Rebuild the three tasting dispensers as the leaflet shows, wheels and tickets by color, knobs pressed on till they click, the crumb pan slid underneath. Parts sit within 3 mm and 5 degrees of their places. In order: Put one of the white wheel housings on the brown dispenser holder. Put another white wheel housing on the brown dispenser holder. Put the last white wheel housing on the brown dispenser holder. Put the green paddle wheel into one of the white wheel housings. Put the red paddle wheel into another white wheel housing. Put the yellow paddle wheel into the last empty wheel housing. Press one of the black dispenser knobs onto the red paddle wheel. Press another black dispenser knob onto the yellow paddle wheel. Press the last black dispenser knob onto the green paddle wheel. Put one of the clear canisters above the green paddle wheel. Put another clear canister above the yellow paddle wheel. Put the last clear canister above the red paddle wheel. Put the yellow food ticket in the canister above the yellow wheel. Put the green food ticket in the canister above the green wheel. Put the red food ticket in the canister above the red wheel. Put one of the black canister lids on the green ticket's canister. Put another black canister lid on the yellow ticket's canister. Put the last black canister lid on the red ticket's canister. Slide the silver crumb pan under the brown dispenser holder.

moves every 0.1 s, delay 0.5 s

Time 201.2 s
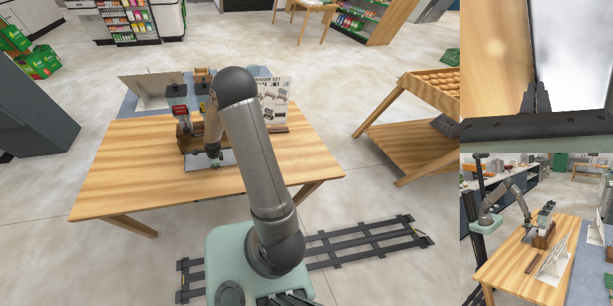C553 R480686363500600500482500598003e502548324

R498500513
hold
hold
hold
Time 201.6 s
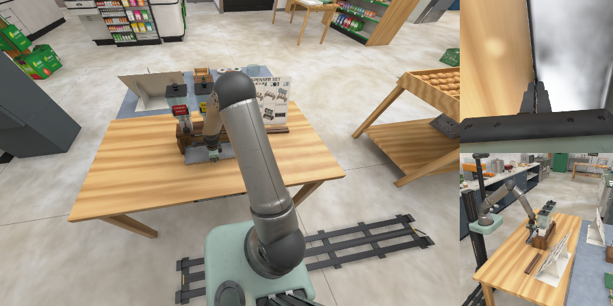C553 R477686375500600500482500598003e502553329

R500500500500500500513
hold
hold
hold
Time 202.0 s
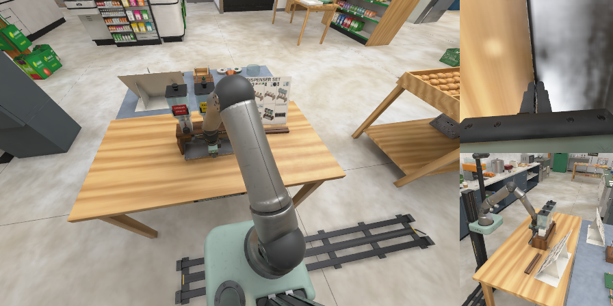C553 R476686382500600500482500598003e502556332

R500500501501500500500
R499499502503500501500
R499499504505500501500
R499499505507500501500
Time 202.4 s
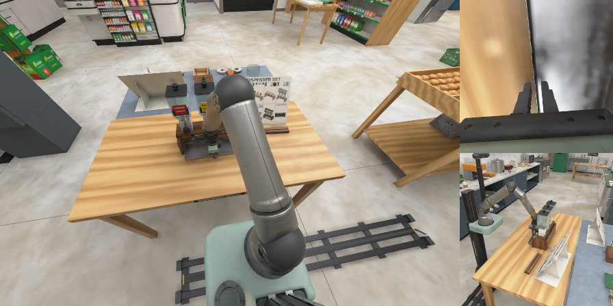C553 R476686382500600500482500598016e502556332

R499499506507500501500
R499499506507500501500
R499499506507500501500
R499499506506500501500
R499499506506500501500
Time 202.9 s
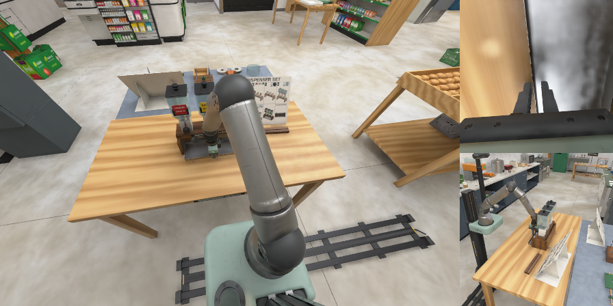C553 R476685383499600504482496598016e502555331

R499499506507500502500
R499499506507500501500
R499500506507500501500
R499500506507500501500
